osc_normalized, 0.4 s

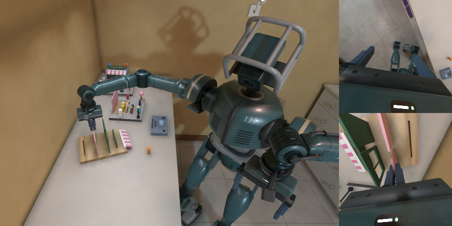R 420 -578 885, 0 0 -100, 92 -40 0, 4. L 359 211 1110, 0 0 -100, 0 -100 0, 110. Base. Camera 777 227 1624, -61 -51 -60, -68 72 7

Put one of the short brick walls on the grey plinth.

[-0.050, -0.028, 0.302, -0.010, 0.009, -0.069, 1.00, 0.000, 0.000, 0.000, 0.000, 0.000, 0.000, -1.00, 0.000, 0.000, 0.000]
